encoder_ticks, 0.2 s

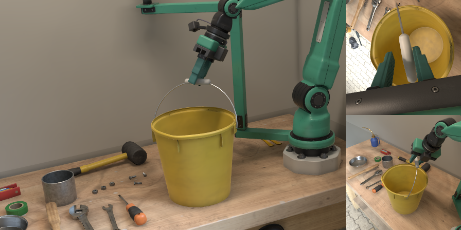R joints 51 -22 122 49 43, 223 -272 326, 32 -40 -86, -94 0 -35, 31. Camera 1652 327 748, -86 -41 -32, -40 91 -9
2624,1798,3437,2608,2542,31

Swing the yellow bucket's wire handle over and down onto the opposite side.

2623,1797,3437,2608,2542,22
